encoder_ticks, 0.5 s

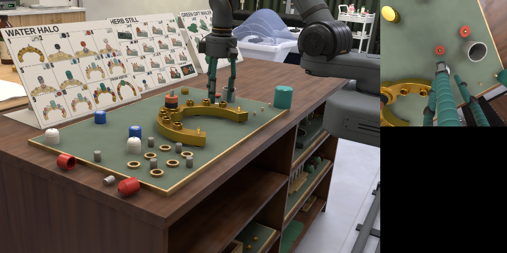R joints -14 26 31 111 -11 45 -32, 552 -35 55, 0 1 -100, 14 -99 -1, 62. Torso joints 704. Base. Camera -81 1084 426, 51 -78 -35, -83 -56 4
1892,2344,2397,3309,1920,2563,1681,62,704,0,0,2048

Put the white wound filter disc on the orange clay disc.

1887,2350,2417,3320,1930,2525,1691,62,704,0,0,2048
